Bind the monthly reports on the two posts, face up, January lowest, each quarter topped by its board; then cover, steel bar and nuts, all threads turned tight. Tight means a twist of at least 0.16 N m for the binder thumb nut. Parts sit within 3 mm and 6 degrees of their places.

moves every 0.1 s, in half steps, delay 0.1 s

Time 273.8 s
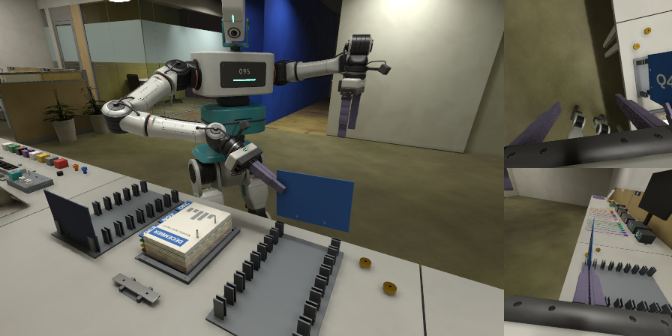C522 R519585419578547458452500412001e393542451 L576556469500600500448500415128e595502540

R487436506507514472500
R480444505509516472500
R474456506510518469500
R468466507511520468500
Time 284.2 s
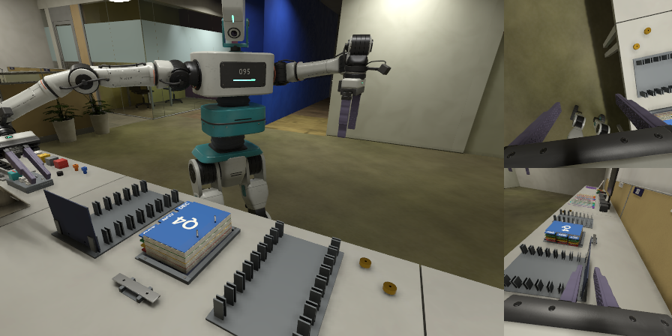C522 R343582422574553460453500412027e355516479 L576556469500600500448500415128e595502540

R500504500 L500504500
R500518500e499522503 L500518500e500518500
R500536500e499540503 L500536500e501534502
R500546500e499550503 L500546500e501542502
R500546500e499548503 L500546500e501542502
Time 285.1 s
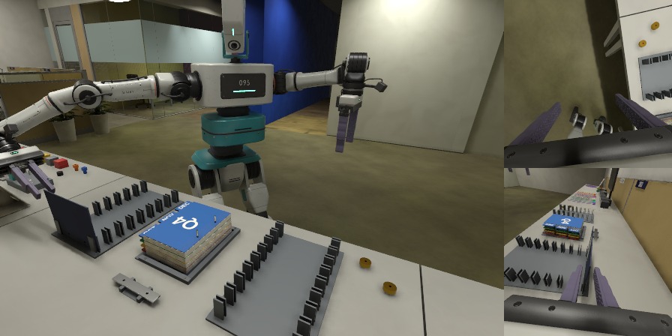C522 R343595422575553460453500412027e355529479 L576569469500600500448500415128e595514540

hold
hold
hold
R511518495
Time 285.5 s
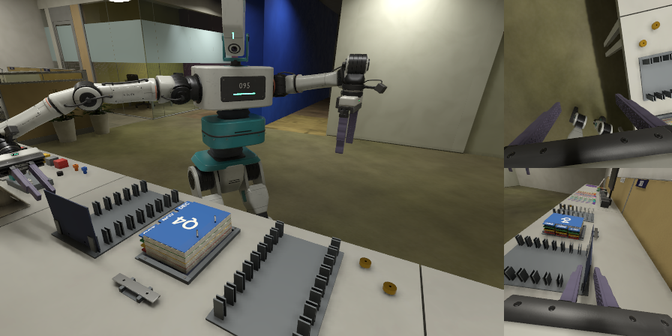C522 R343596422575553460453500412027e355530479 L576570469500600500448500415128e595515540

R522536490
R524544486
R521542488
R513526494500500500500
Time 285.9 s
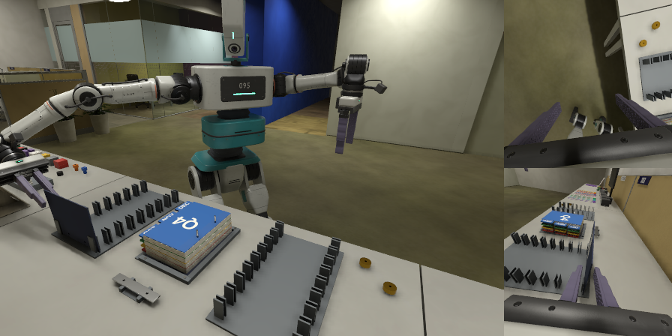C522 R347602420575553460453500412027e355531479 L576570469500600500448500415128e595515540

hold
R500502500
R500500500500500500473
hold
R500500500
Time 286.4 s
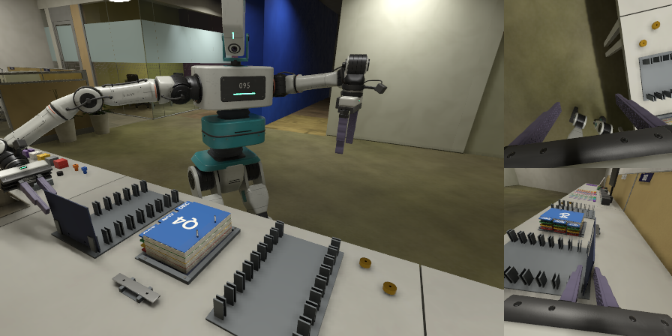C522 R348605419575553460453500412027e355533479 L576570469500600500448500415128e595515540

hold
hold
hold
R500494500
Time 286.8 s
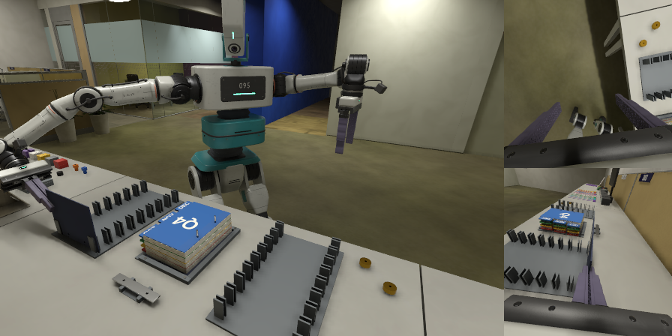C522 R348605419575553460453500412002e355533479 L576570469500600500448500415128e595515540

R500462500
R500432500
R500446500
hold
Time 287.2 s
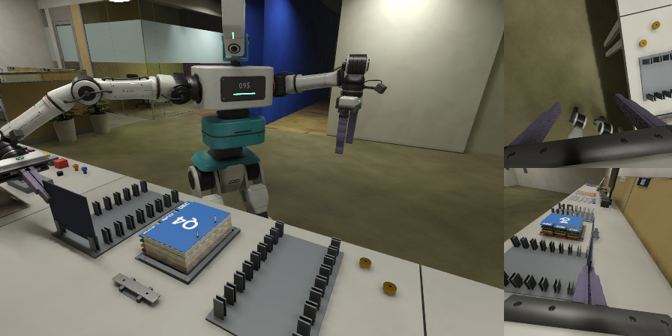C522 R348596419574554460453500412002e356525476 L576570469500600500448500415128e595515540

R500500500
hold
R500498500
R500488500e496490506 L502490499e500490500
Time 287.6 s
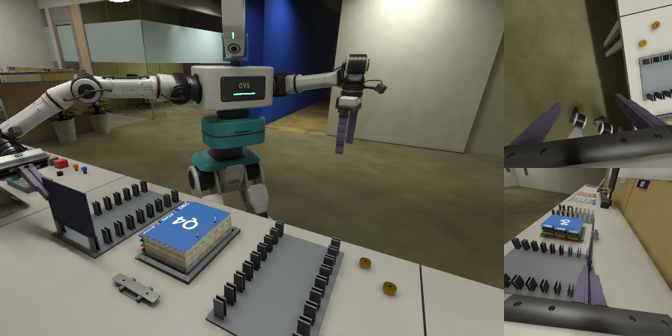C522 R348595419575553460453500412002e357523475 L576570469500600500448500415128e595515540

R500474500e496472506 L500474500e500474500
R500458500e499458503 L500458500e500458500
R500452500e500452500 L500452500e500452500
R500454500e500454500 L500454500e500454500
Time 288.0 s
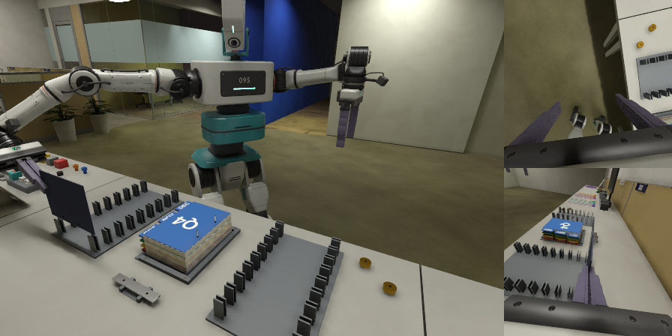C522 R348588419575553460453500412002e356518476 L576563469500600500448500415128e595510540

R500462500e498462501 L500462500e500460500
R500478500 L500478500e500476500
hold
hold
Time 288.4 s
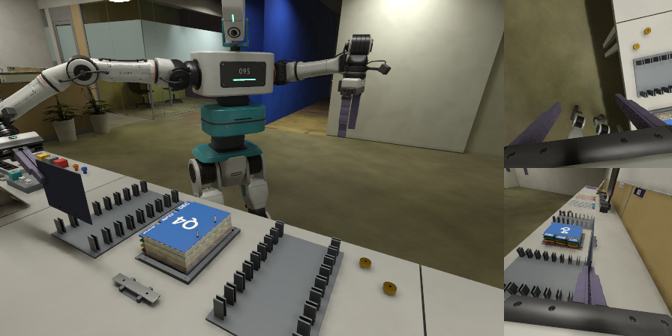C522 R348582419575553460453500412002e356509476 L576556469500600500448500415128e595502540

hold
hold
hold
R525472484499506494500 L500500500
R551446467499514489500
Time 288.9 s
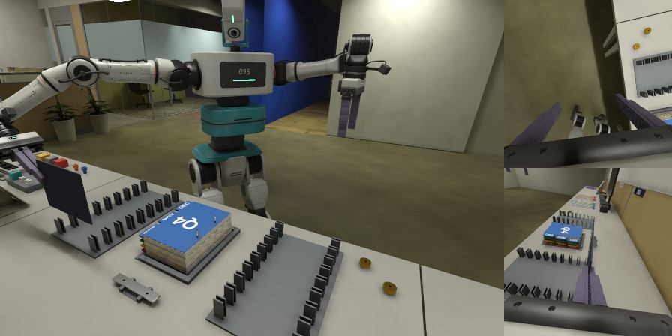C522 R349582419575553460452500412002e356510476 L576556469500600500448500415128e595502540

R572442455500518487500
R584454449501522484500
R589468444502528481500
R591478445503530479500
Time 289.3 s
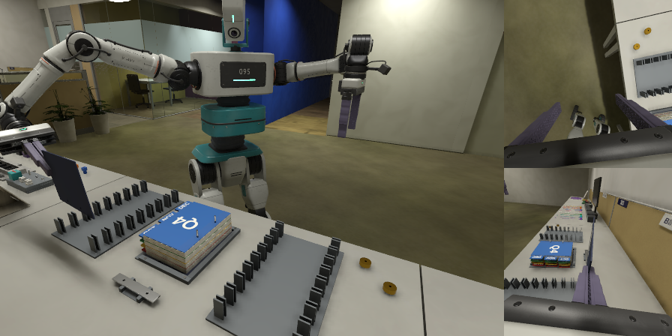C522 R365571408572545448439506421002e363492472 L576556469500600500448500415128e595502540

R594486446505530478500
R593492449506530480500
R595496453506530480500
R596500459508530479500
